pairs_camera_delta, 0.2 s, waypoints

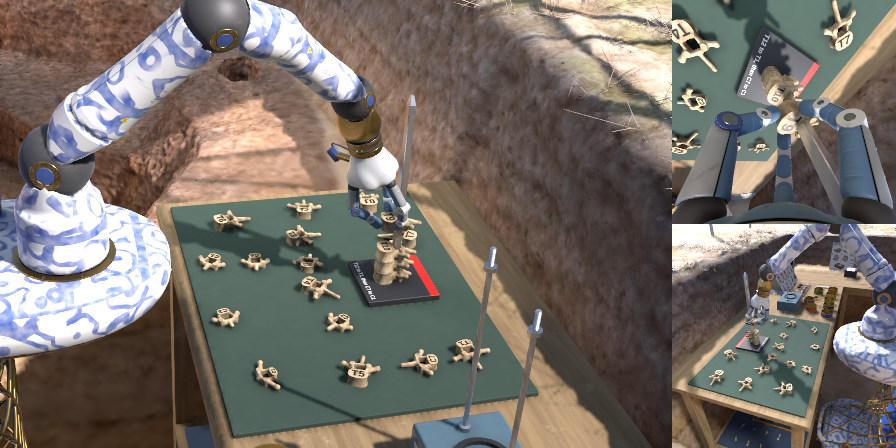R 86 -9 1881, 23 78 58, 93 -35 9, 30, tips 0 -14 145, 24 14 146, -23 13 146. Base. Camera 1110, 6 -85 -52

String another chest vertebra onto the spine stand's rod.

position x=-2 y=+24 z=+14 rotation rx=+0.0 ry=+0.1 rz=-0.1 grip=-15 thumb thumb_x=+0 thumb_y=+9 thumb_z=-5 index index_x=-16 index_y=-6 index_z=-6 middle middle_x=+15 middle_y=-5 middle_z=-6 | base forward=+0 left=+0 turn_left=+0.0
